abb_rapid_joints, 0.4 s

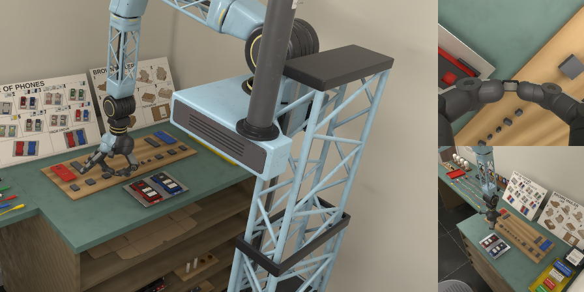R joints -6 74 0 102 4 2 -36, 625 57 65, 2 0 -100, 78 62 1, 13, tips 0 -20 158, 30 116 164, 0 16 160, -30 119 162. Torso joints 847. Camera -554 894 1022, 57 -67 -49, -70 -70 13
MoveAbsJ [-6.1,74.5,-0.3,102.2,4.0,2.3,-36.3], vmax, fine, tool0;
g_MoveTo 12.7;
Set_thumb [0.0,-19.6,157.8];
Set_index [30.3,116.1,164.3];
Set_middle [0.0,16.4,160.0];
Set_ring [-30.3,119.1,161.7];
Set_torso [847.0];

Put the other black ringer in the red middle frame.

MoveAbsJ [-1.4,74.9,-1.5,108.6,-19.9,-4.4,-59.2], vmax, fine, tool0;
g_MoveTo 11.1;
Set_thumb [0.0,-18.8,157.7];
Set_index [30.3,120.4,160.5];
Set_middle [0.0,16.1,160.0];
Set_ring [-30.3,118.8,161.1];
